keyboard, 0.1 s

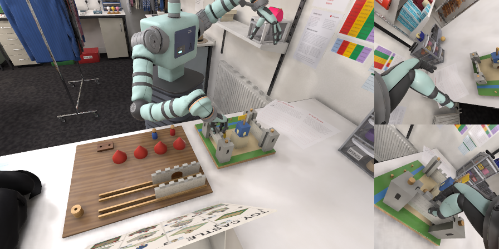R 144 510 560, 4 100 6, 96 -5 26, 6, tips 13 29 104, 18 47 106, 4 48 105. L 321 212 800, 0 100 0, -82 0 57, 81, tips 13 10 103, 18 -89 104, 3 -90 105. Base. Camera 1567, 2 65 76, 100 -4 0

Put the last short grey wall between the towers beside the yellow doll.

R> f6 x6
